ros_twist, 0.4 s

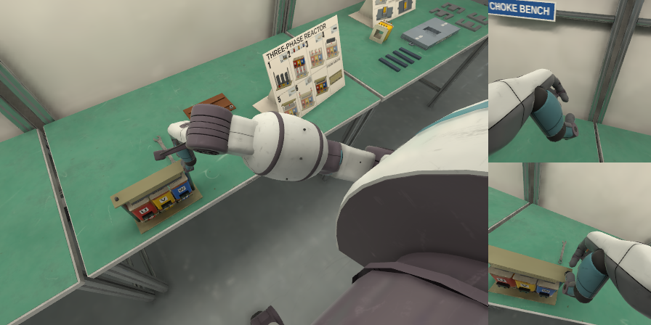R 537 -119 940, 3 18 -98, 99 -16 0, 6, tips 24 40 133, 26 77 136, 9 54 92. L 758 480 1145, 52 -52 -67, -84 -44 -32, 18, tips 24 -31 134, 25 -86 135, 8 -54 93. Base. Camera 128 -41 1500, 45 -32 -83, -58 -82 0

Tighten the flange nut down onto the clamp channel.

right_twist: {linear: {x: 0.020, y: -0.066, z: 0.032}, angular: {x: -0.27, y: 0.00, z: 0.61}}
right_gripper: {position: 0.005}
right_thumb: {thumb_x: 0.000, thumb_y: 0.000, thumb_z: 0.000}
right_index: {index_x: 0.000, index_y: 0.000, index_z: 0.000}
right_middle: {middle_x: 0.000, middle_y: 0.000, middle_z: 0.000}
left_twist: {linear: {x: 0.000, y: 0.000, z: 0.000}, angular: {x: 0.00, y: 0.00, z: 0.00}}
left_gripper: {position: 0.018}
left_thumb: {thumb_x: 0.000, thumb_y: 0.000, thumb_z: 0.000}
left_index: {index_x: 0.000, index_y: 0.000, index_z: 0.000}
left_middle: {middle_x: 0.000, middle_y: 0.000, middle_z: 0.000}
cmd_vel: {linear: {x: 0.000, y: 0.000}, angular: {z: 0.002}}
